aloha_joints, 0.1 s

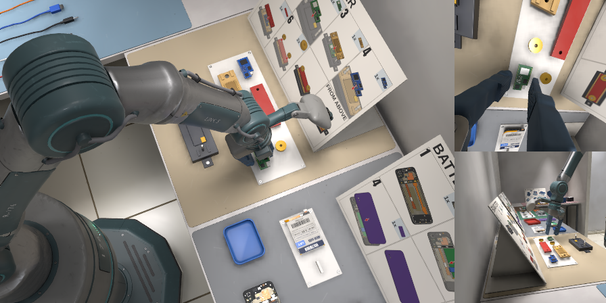R joints 0 39 110 -5 17 102, 607 -10 50, 24 -3 -97, 96 -12 24, 34. Torso joints 193. Camera 380 -287 1033, 14 30 -94, 88 -47 -2
[0.006, 0.674, 1.919, -0.093, 0.301, 1.772, 0.38, 0.193]

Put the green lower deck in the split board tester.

[0.006, 0.706, 1.908, -0.083, 0.273, 1.756, 0.38, 0.193]
